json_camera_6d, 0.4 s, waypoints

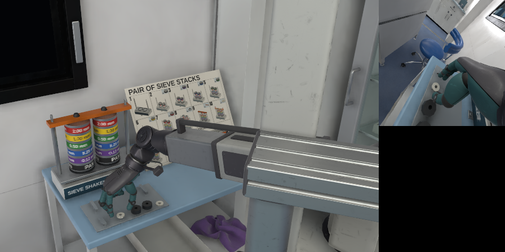R -205 245 1232, -2 89 46, -89 19 -41, 42, tips 15 19 122, 23 76 123, 7 77 123, -9 32 78, -18 32 70. Base. Camera 814, 2 -89 -45
{"arm": {"position": [-0.205, 0.245, 1.232], "rotation": [0.452, 0.413, -0.791, -0.892, 0.193, -0.409], "gripper": 0.042, "thumb": [0.015, 0.019, 0.122], "index": [0.023, 0.076, 0.123], "middle": [0.007, 0.077, 0.123], "ring": [-0.009, 0.032, 0.078], "little": [-0.018, 0.032, 0.070]}, "base": [0.000, 0.000, 0.000]}

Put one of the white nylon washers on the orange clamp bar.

{"arm": {"position": [-0.205, 0.257, 1.237], "rotation": [0.410, 0.419, -0.810, -0.912, 0.170, -0.373], "gripper": 0.031, "thumb": [0.016, 0.028, 0.120], "index": [0.023, 0.069, 0.122], "middle": [0.006, 0.073, 0.122], "ring": [-0.009, 0.031, 0.076], "little": [-0.018, 0.032, 0.070]}, "base": [0.000, 0.000, 0.000]}
